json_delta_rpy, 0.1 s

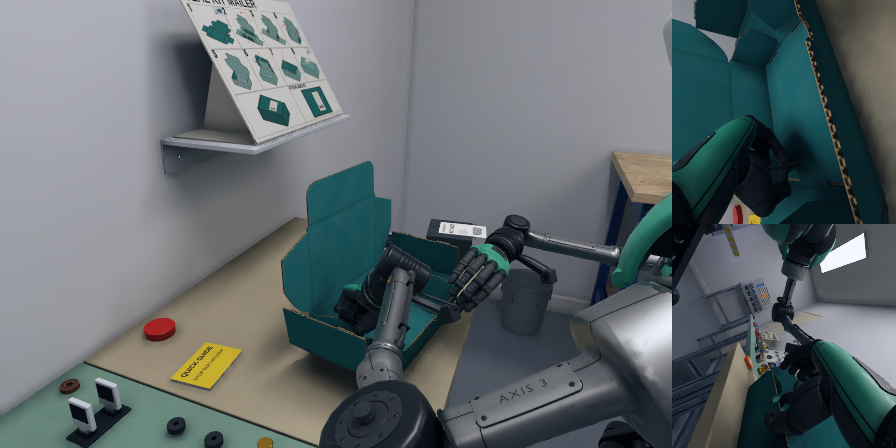R 379 -38 92, 25 75 -61, -47 65 60, 60, tips 15 9 125, 21 84 126, 4 85 125, -12 85 122, -28 87 109. L 514 112 24, 32 38 -87, -60 79 13, 0, tips 11 -35 108, 20 -48 107, 6 -47 63, -10 -43 55, -22 -42 51. Base. Camera 66 636 521, 63 -69 -37, -74 -68 1

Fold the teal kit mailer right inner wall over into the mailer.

{"right": {"position": {"x": 5.4, "y": -0.3, "z": -0.4}, "grip": 0.62}}
